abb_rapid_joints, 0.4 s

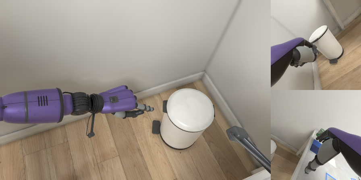R joints 57 8 -51 83 8 -79 50, 959 -34 847, 21 0 -98, 98 0 21, 168, tips 26 -19 216, 37 182 218, 7 183 219, -22 184 213, -49 181 180. L joints 6 17 -10 64 5 -8 9, 746 478 307, 33 7 -94, -94 7 -32, 0, tips 57 -136 165, 49 -185 217, 9 -70 112, -17 -66 103, -38 -66 95. Torso joints 415. Camera 581 31 1348, 19 47 -86, 94 -35 1
T_ROB_R: MoveAbsJ [57.2,8.2,-51.0,83.1,8.1,-79.1,49.7], vmax, fine, tool0;
T_ROB_R: g_MoveTo 168.0;
T_ROB_R: Set_thumb [26.2,-18.5,216.2];
T_ROB_R: Set_index [36.9,182.3,218.3];
T_ROB_R: Set_middle [6.9,183.1,219.3];
T_ROB_R: Set_ring [-21.9,183.8,212.8];
T_ROB_R: Set_little [-49.1,180.7,180.0];
T_ROB_L: MoveAbsJ [6.4,16.9,-10.0,64.3,5.4,-8.5,8.7], vmax, fine, tool0;
T_ROB_L: g_MoveTo 0.0;
T_ROB_L: Set_thumb [57.1,-136.5,165.3];
T_ROB_L: Set_index [49.4,-185.4,217.2];
T_ROB_L: Set_middle [9.3,-70.4,111.8];
T_ROB_L: Set_ring [-17.0,-65.5,102.8];
T_ROB_L: Set_little [-38.5,-66.0,95.2];
Set_torso [415.1];

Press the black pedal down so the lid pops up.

T_ROB_R: MoveAbsJ [60.6,7.8,-49.7,85.3,9.5,-83.2,48.4], vmax, fine, tool0;
T_ROB_L: MoveAbsJ [6.7,16.9,-9.4,65.5,5.4,-8.6,8.4], vmax, fine, tool0;
T_ROB_L: Set_thumb [56.7,-136.3,165.2];
T_ROB_L: Set_index [50.0,-192.7,213.1];
T_ROB_L: Set_middle [9.3,-70.8,111.4];
T_ROB_L: Set_ring [-17.1,-65.6,102.7];
T_ROB_L: Set_little [-38.2,-65.8,94.8];
Set_torso [373.5];
